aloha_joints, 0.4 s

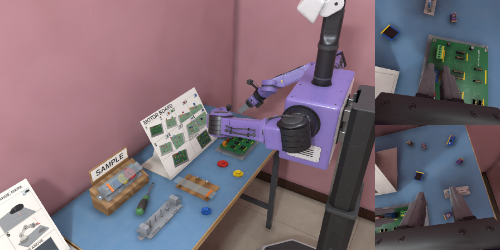R joints 132 94 22 131 18 57 50, 470 -360 128, 64 -6 -77, -9 -100 0, 45. L joints 78 -6 68 61 107 40 -54, 470 -211 51, -5 -61 -79, -100 8 0, 15. Torso joints 789. Base. Camera -113 1157 987, 46 -73 -51, -86 -51 -4
[1.364, -0.103, 1.179, 1.065, 1.865, 0.696, -0.946, 0.16, 2.306, 1.641, 0.387, 2.278, 0.306, 1.000, 0.880, 0.48, 0.789, 0.000, 0.000, 0.000]

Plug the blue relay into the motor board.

[1.371, -0.100, 1.176, 1.076, 1.861, 0.699, -0.935, 0.28, 2.306, 1.648, 0.391, 2.282, 0.305, 1.006, 0.872, 0.48, 0.789, 0.000, 0.000, 0.000]
